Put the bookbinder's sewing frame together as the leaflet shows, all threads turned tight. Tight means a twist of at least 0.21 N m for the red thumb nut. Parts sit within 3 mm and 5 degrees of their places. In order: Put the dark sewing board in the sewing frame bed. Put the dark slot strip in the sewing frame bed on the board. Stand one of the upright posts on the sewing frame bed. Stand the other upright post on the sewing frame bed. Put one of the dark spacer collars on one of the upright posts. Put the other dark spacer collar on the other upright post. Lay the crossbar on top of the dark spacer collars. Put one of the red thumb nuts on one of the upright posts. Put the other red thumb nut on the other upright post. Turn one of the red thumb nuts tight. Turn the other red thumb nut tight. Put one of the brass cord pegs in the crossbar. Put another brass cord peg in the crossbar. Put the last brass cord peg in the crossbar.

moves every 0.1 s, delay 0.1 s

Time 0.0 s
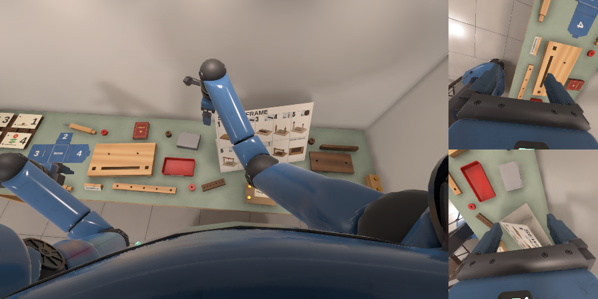C562 R488668379491599514524488597093e529635303 L362680306491599508497491600094e428649256

hold
R498497500501502504500
R494492500503504509500
R489486500505507515500
R485480500506510522500
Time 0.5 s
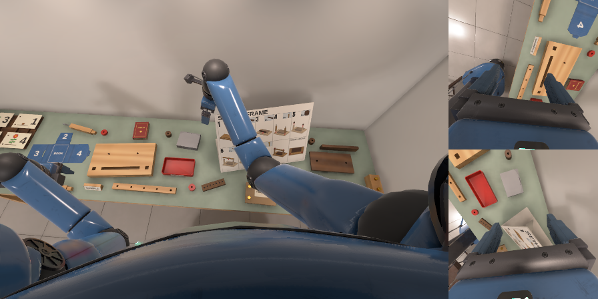C562 R485664379479596519531488594093e531637301 L362681306491599508497491600094e428649256

R483476500507511525500
R483475500508511526500
R484476500508511525500
R485478500507510523500
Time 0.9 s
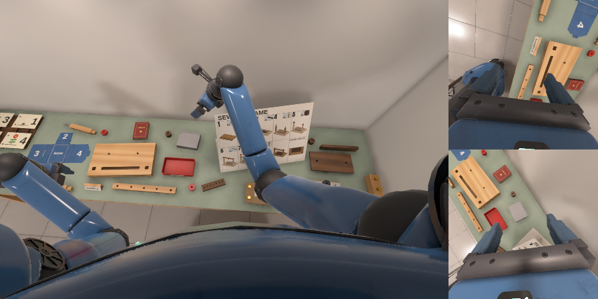C562 R478654379450579535550493586093e537643293 L362681306491599508497491600094e428649256

R488482501505508519500
R492487501504505513500
R496492500503503508500
hold
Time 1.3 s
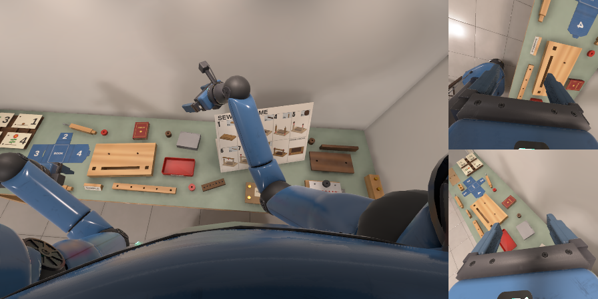C562 R474648379438564545559500581093e540645287 L362681306491599508497491600094e428649256

hold
hold
B500497499
B501489496
B501478493
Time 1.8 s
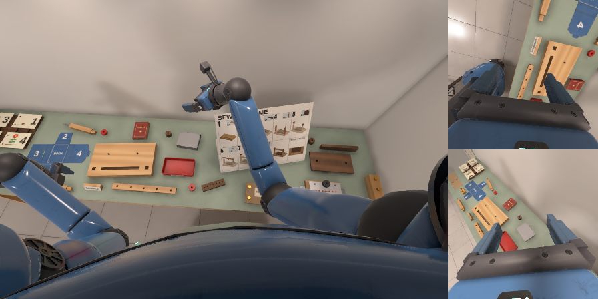C562 R475648379438564545559500581093e542646287 L363681306491599508497491600094e430649257

B502468489
B502458486
B502450483
B502444481
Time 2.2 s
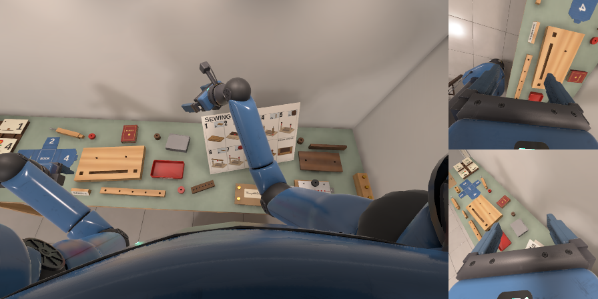C562 R475648379438564545559500581093e545646287 L363681306491599508497491600094e432649257

B503441480
B503439480
B503439479
B502440479
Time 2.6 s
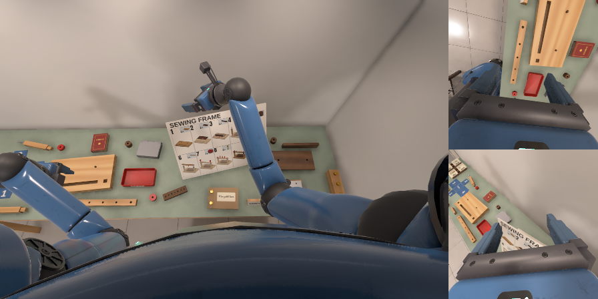C562 R474648379438564545559500581093e543646287 L362681306491599508497491600094e431649257

B502443481
B502448483
R499499499 B502455484
B502463487
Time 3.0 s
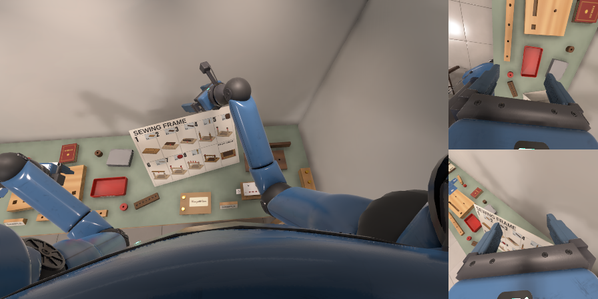C562 R474648379438564545559500581093e541646287 L362680306490599508497492600094e429649257

B502473491
B501483494
hold
hold
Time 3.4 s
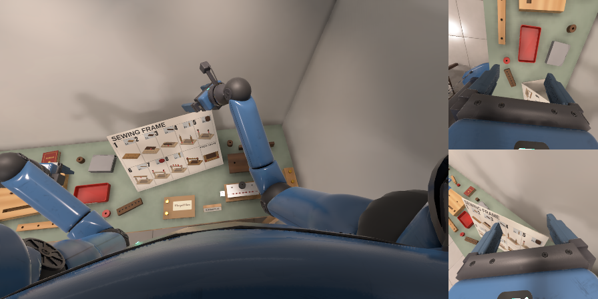C562 R474648379438564545559500581093e538646286 L362680306490599508497492600094e426649256

hold
hold
L501499500
hold
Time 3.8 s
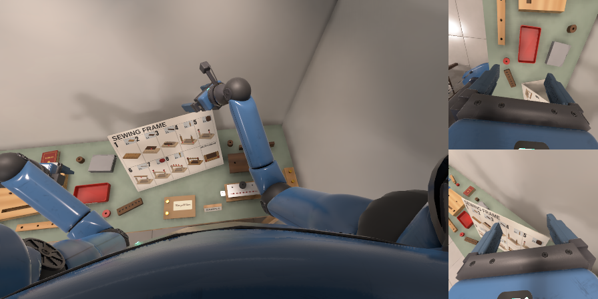C562 R475648379438564545559500581093e541646287 L363681306491599508497491600094e429649257

hold
hold
hold
hold
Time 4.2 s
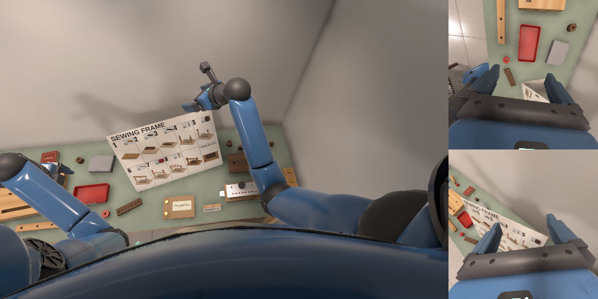C562 R474648379438564545559500581093e539646287 L362680306491599508497491600094e427649256

R499486499 L512504503500500500460
R501470500 L529508508500500499460
R504459501500500499500 L545512512499499499460
R508454501500500497476 L555514515
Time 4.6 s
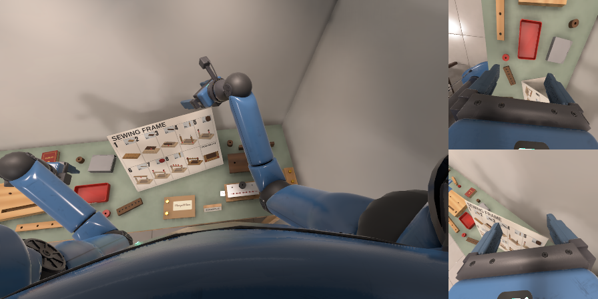C562 R475641379438564545559500581093e539644290 L369682308491599508496491600094e432650255

R517454502501499493500 L559516517499499499500
R528462503502498489500 L559517517499499498460
R541486502502496484500 L560518517499500498465
R552512501501495480500 L560518517
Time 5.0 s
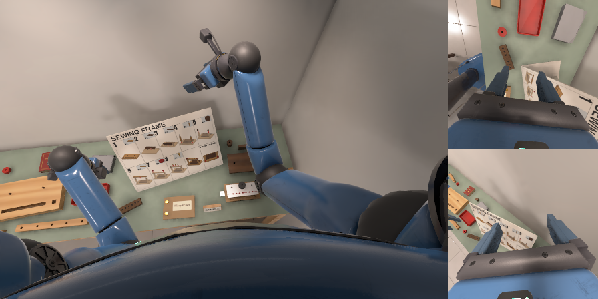C562 R484621380446570546556490582085e536638302 L396690316492600506495494600044e444653247

R554530499500494479500 L560517517500499498500
R552541497498493481500 L561517517
R550547494497492482500 L561517517499499498500
R549547492496492483500 L560517517
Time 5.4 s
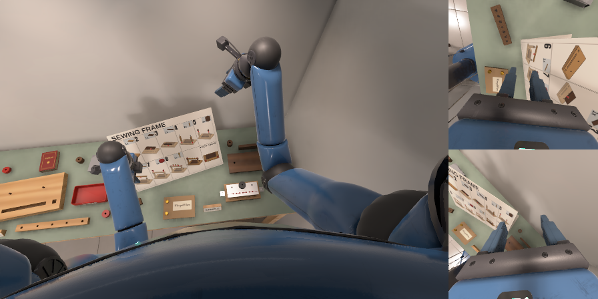C562 R507636379465584540543476587069e543641298 L423698323494600505494495600031e446653245

R548547490495491484500 L560517518499499498500
R547546488494491485500 L560518517
R546545486493490486500 L560517518500499498500
R546546484492489487500 L560517518499499498500
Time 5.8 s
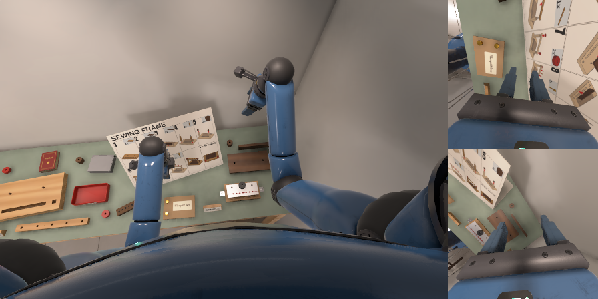C562 R526654375479593531526475593069e548645292 L446705330495600503492497600031e447652249

R545546482491489488500 L561517518499499498500
R542545481491490490500 L561517518500499498500
R537546482492490492500 L560517518499499498500
R532547483492491493500 L560516518499499498500
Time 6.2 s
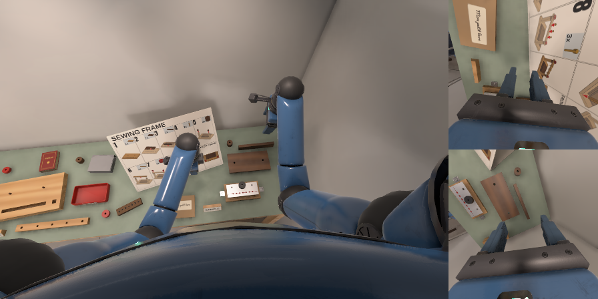C562 R547677367493599514505486599069e554648283 L476714338496600501491498600031e454650263

R526548485493492494500 L556514517
R521548488494494496500 L549514515500500498500
R515548490495495497500 L534514511
R511547493497496498500 L519512506500499498500
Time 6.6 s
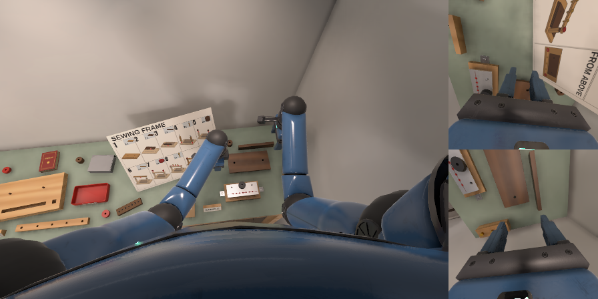C562 R558699361499600503493497600069e555649279 L498721345498600500490500599031e464644276

R507546495498498499500 L508507503
R504542497499499499500 L501502501
R501533499
R500523499
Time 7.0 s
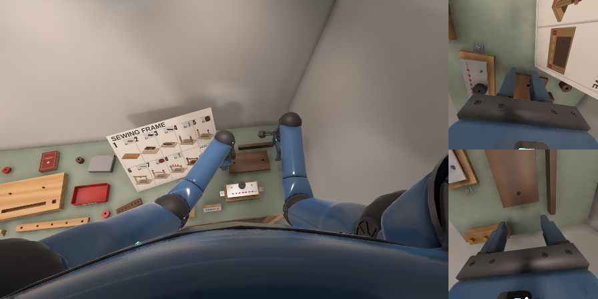C562 R561719359501600500489500599069e556649280 L501724346499600500489500599031e466643278

R500512500
hold
hold
hold
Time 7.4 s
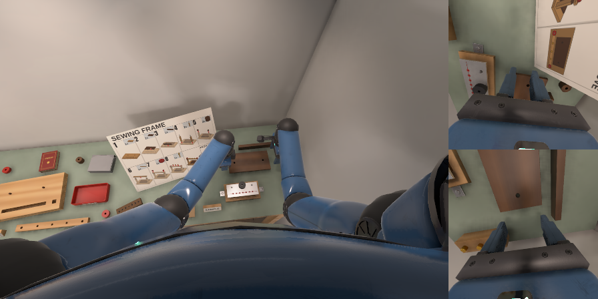C562 R561723359501600500489500599069e556649280 L501724346499600500489500599031e466643278

hold
R499509499 L501509500
R499519498 L502518500499501501500
R500521498 L503520500
R499518499 L503518501
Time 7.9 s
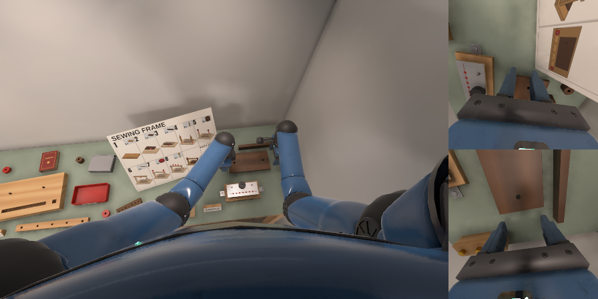C562 R561729358501600500489500599069e556649282 L502729346499600499490500599031e468641281

R498514500 L503515500
R498510500 L502511500
R499506499
L500501500
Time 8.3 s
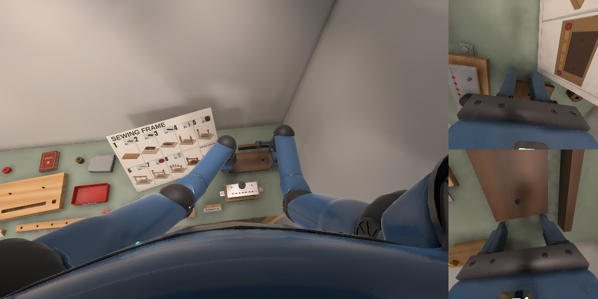C562 R560735358501600500489500599069e555648283 L503735346499600499490501599031e470639284

hold
hold
hold
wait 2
R501499500
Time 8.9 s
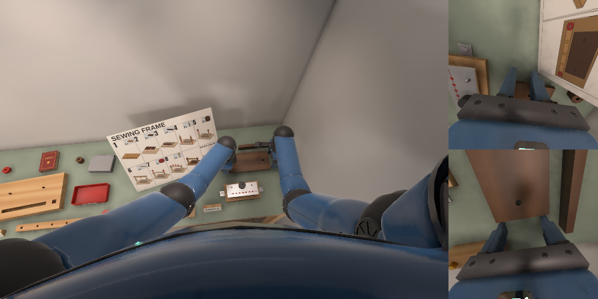C562 R560735358501600500489500599069e556648283 L503735346499600499490500599031e470639284

hold
hold
hold
R497500500 L502500500
R495500500 L504500500
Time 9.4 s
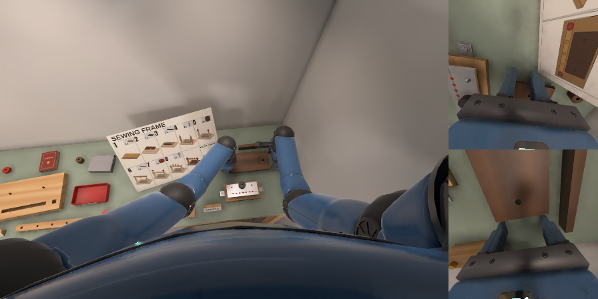C562 R560735358501600500489500599069e555648283 L503735346499600499490501599031e470638285

R495500500500500501500 L505499500
R496500500 L504500500501500499500
L505500500
R496499499 L505498500
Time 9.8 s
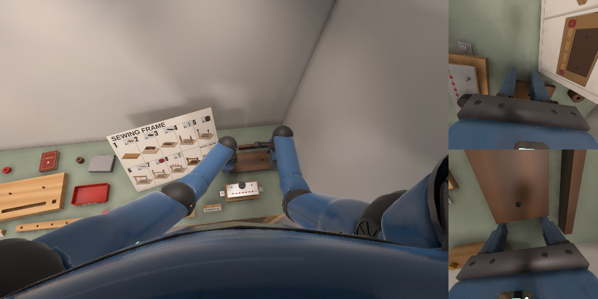C562 R560735358501600500489500599070e555648283 L504735346498600500489500599031e471638285

R496490499 L505489500
R495480497 L504479499
R493474488 L502473490
R491471477 L500470479
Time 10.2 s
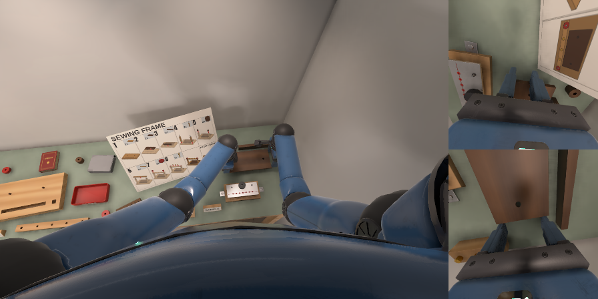C563 R559728356501600500489500599070e555650278 L503728343498600500489500599031e467642278

R489470468 L497469469
R487471462 L496470464
R487472461 L496471462
R488473462 L496471463
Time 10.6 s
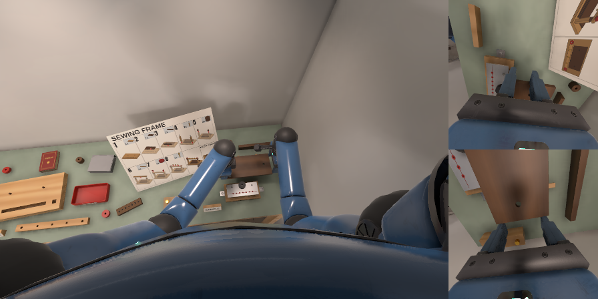C562 R556715342502600501489499599070e554653261 L500715329498600500489499599031e459650262

R488473462 L496472464
R488473462 L496472463
R488473461 L496472463
R488472461 L495472462
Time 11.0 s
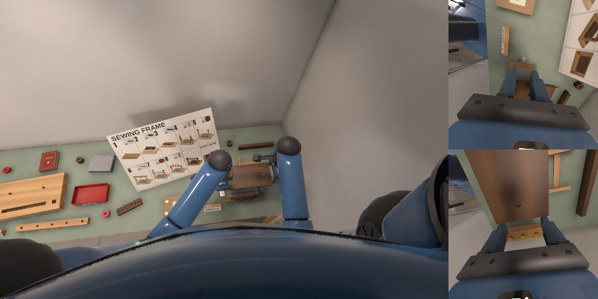C562 R552703325502600501489499599070e554652245 L496704313498600500489499599031e451652248

R488473462 L496472463
R489476465 L496475466
R491488475 L498487476
R493499485 L501499487
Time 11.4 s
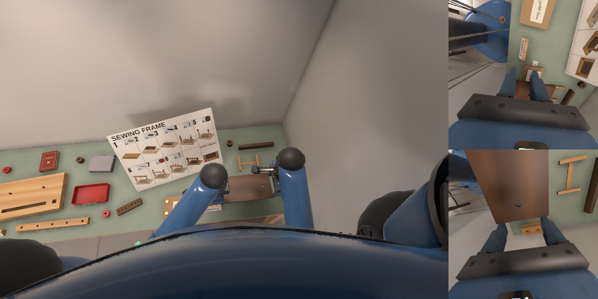C562 R549694312502600501489499599070e556650233 L493695299498600501489499599031e444653239

L503502495
R496501499
hold
R497500499
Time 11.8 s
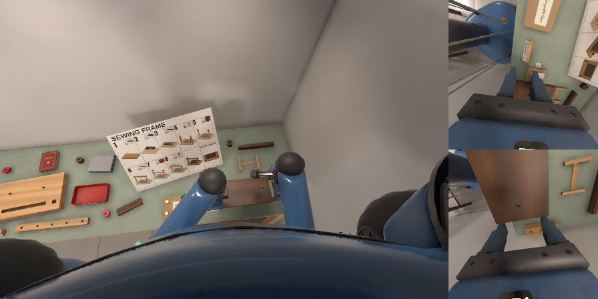C562 R549695309502600500489500599070e557650231 L493695297498600500489500599031e443653237

hold
hold
B500501501
B501503502
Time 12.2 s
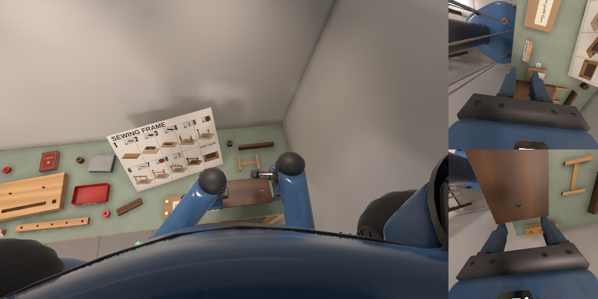C562 R549695309501600500489500599070e556650231 L493695297498600500489500599031e443653238

B502504504
B502506505
B502507506
B503508506
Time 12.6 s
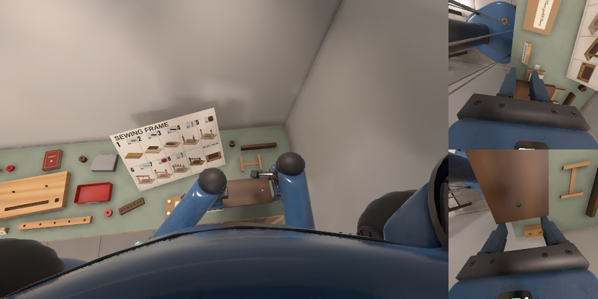C562 R549695309501600500489500599070e556650231 L493695297498600500489500599031e443653237

B503508507
B503509508
B503510509
B503510508
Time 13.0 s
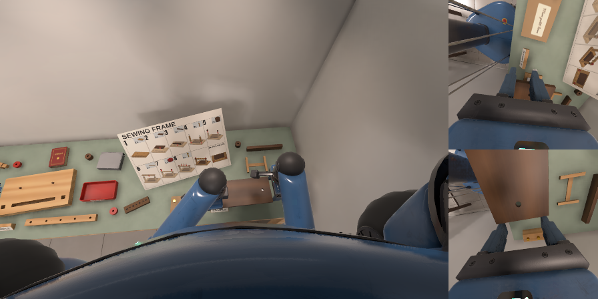C562 R549695309501600500489500599070e556650231 L493695297498600500489500599031e443653238

B503509508
B503509507
B502508507
B502507506
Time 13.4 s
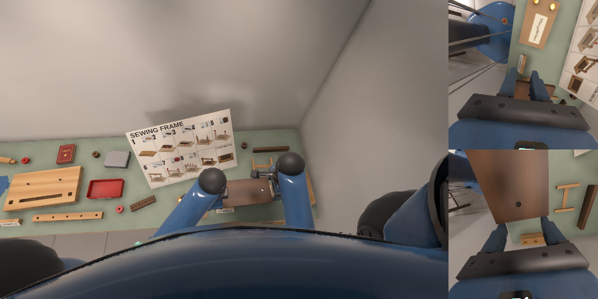C562 R549695309502600500489500599070e557650231 L493695297498600500489500599031e444653237

B502506505
B502504504
B501503503
hold
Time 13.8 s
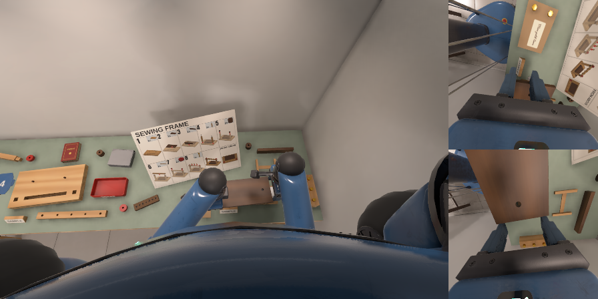C562 R549695309502600500489500599070e557650231 L493695297498600500489500599031e444653238

B501503502
B503509508
B505518516
B508528524
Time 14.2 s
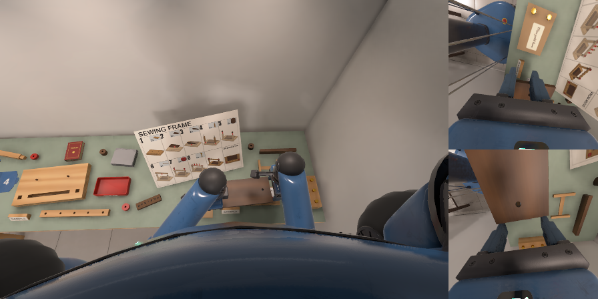C562 R548695310501600500489500599070e554650231 L492695297497600500489500599031e441653238

B511537531
B514546537
B515552543
R494499500 B516557548
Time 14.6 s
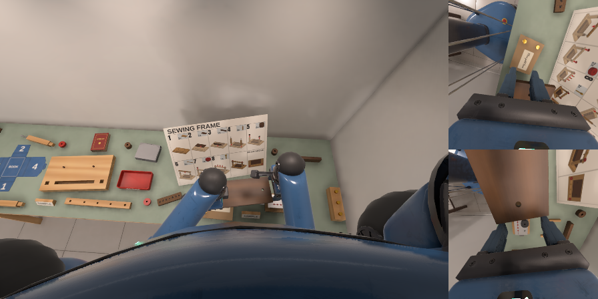C562 R549695309501600500489500599070e559650229 L493695297498600500489500599031e446653238

B516560551
B517563553
B517564554
B517564554
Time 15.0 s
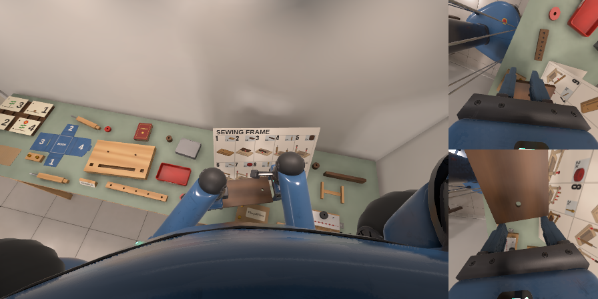C562 R549695309501600500489500599070e556650231 L493695297498600500489500599031e443653237

B516562553
B516558550
B515553546
B513548541
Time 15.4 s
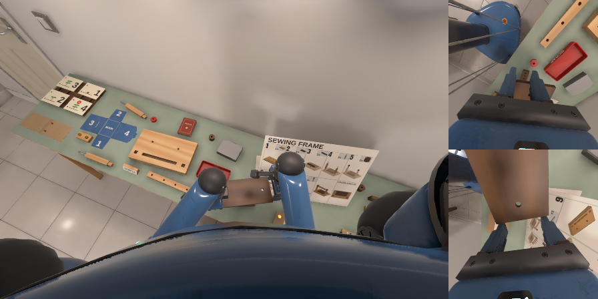C563 R549695309502600500489500599070e558650230 L493695297498600500489500599031e445653237

B511541535
B510532528
B508523520
B505514512
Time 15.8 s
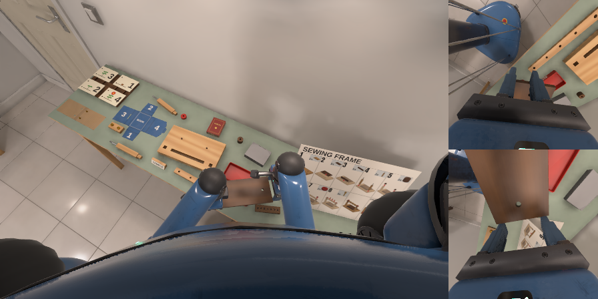C562 R550695309502600500489500599070e558650231 L494695297498600500489500599031e445653238

hold
hold
hold
hold
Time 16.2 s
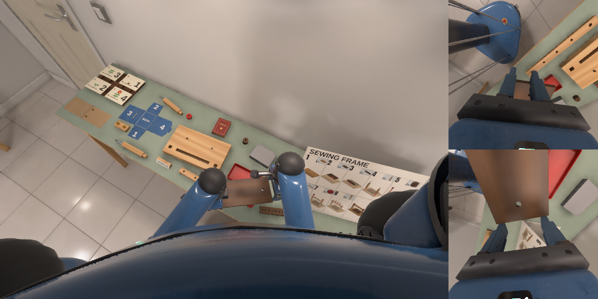C562 R549695309501600500489500599070e556650231 L493695297498600500489500599031e443653238

hold
hold
B500500500
R496501500 L504500501
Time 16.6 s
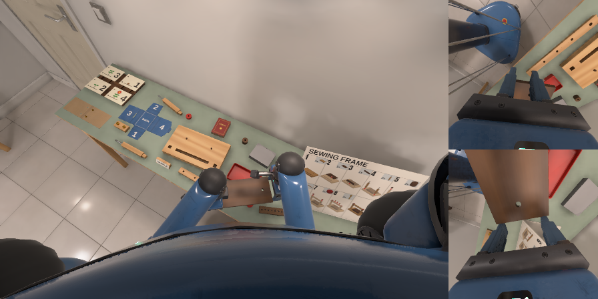C562 R549695309502600500489500599070e557650231 L493695297498600500489500599031e444653237

R498506499e500506501 L506504501e501506501
R499513499e500514501 L506511501e501514501
R497519499e500520501 L505518501e501520501
R496524500e500521500 L503523501e500521500
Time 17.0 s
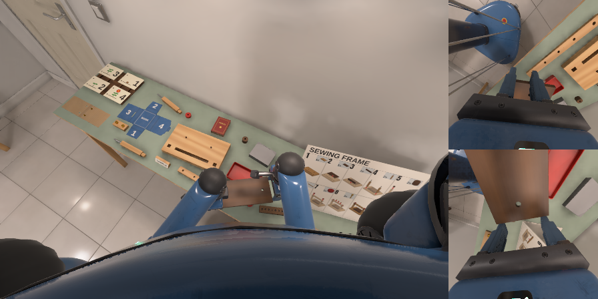C562 R549695310501600500489500599070e556650231 L493696297498600500489500599031e443653238

R495525500e500521500 L503525501e500521500
R496522500e500521500 L503522501e501521501
R497520500e500521501 L504520501e501521501
R497520499e500521501 L505518501e501521501
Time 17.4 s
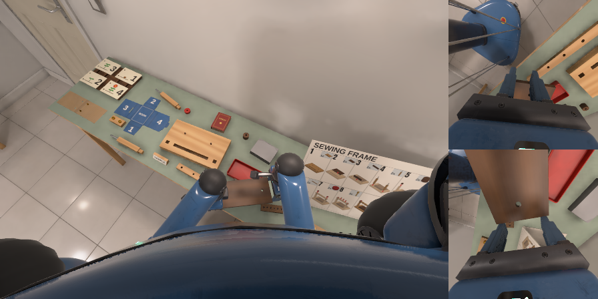C562 R549697309502600500489500599070e557650231 L493697297498600500489500599031e443653237

R497520499e500521500 L505519501e501521501
R497519500e500521501 L504519501e501521501
R496520500e500521501 L504520501e501521501
R496520500e500521501 L504520501e501521501
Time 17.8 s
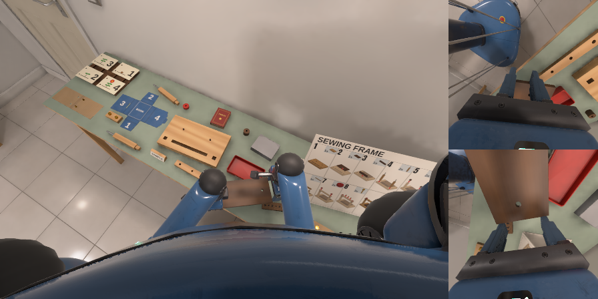C562 R549697309502600500489500599070e557650231 L493697297498600500489500599031e443653237

R497517500e500521501 L504516501e501521501
R497510500e500518502 L504509501e502517502
hold
hold
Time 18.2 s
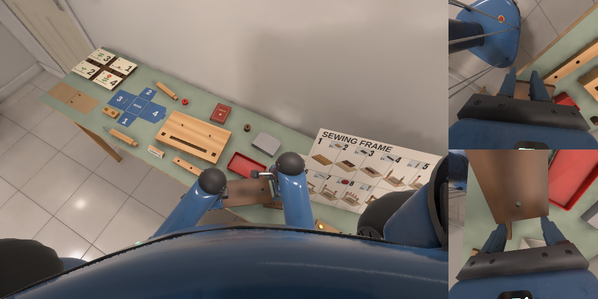C562 R549695309501600500489500599070e556650231 L493695297498600500489500599031e443653238

hold
hold
R490500507500503501500 L497499512500503498500
R483500515500505501500 L489499525500505498500
